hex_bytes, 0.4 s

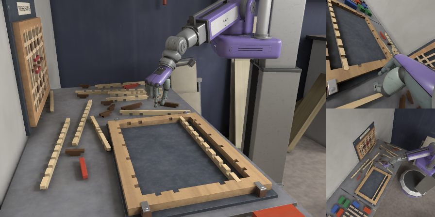R -14 338 992, -2 100 -1, -64 -2 -77, 7, tips 15 29 122, 15 66 123, 6 36 87, -9 31 78, -18 32 70. Base. Camera 1202, 0 34 94, 100 0 0

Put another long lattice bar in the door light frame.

3BA63C80780080B596EBF800800800800800800800800800800800800800800800800800800
